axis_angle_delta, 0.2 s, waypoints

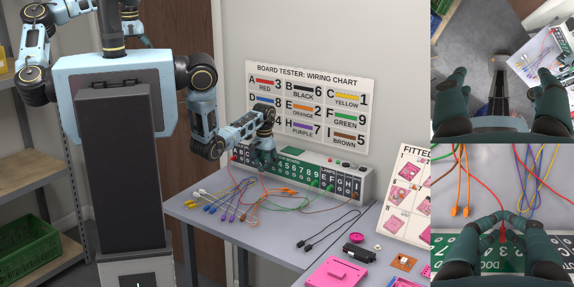R 346 -477 84, -1 0 -100, 71 70 0, 0, tips 19 -3 131, 19 6 132, -19 11 130, -19 -10 130. L 411 -31 530, 0 0 -100, 0 -100 0, 112, tips 19 66 131, 19 -66 131, -19 -66 131, -19 66 131. Base. Camera -1314 -152 936, 91 -8 -40, -11 -99 -5

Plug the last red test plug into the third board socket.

right position: 0.5 -0.3 -2.2; rotation: -0.29 -0.13 -0.95 1.2; thumb: 0.0 2.8 -2.1; index: 0.0 -4.2 -3.6; middle: 0.0 -4.0 -3.0; ring: 0.0 3.9 -3.0
left position: 0.0 0.0 0.0
